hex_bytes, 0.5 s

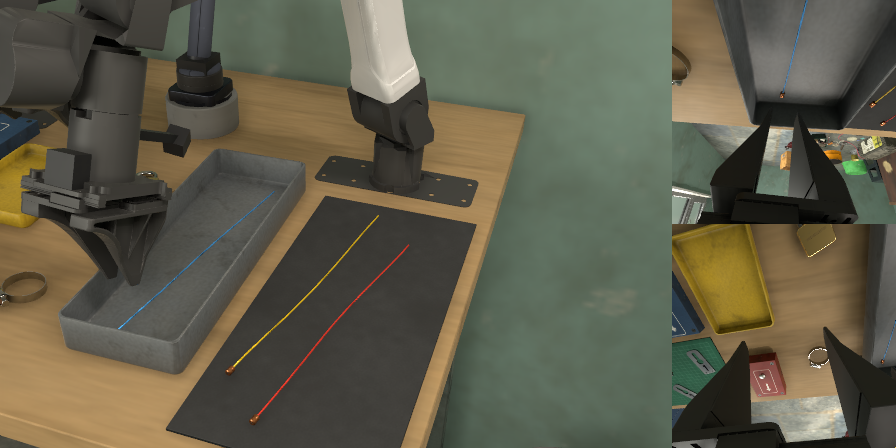R -301 354 745, -4 100 3, 94 5 -33, 75. L -187 422 565, -14 92 -37, 90 -4 -43, 23. Camera 1285, 1 55 84, 100 -2 0

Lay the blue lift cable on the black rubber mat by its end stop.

8008008008008008000007B17D39FD7F27FD7F2B0A
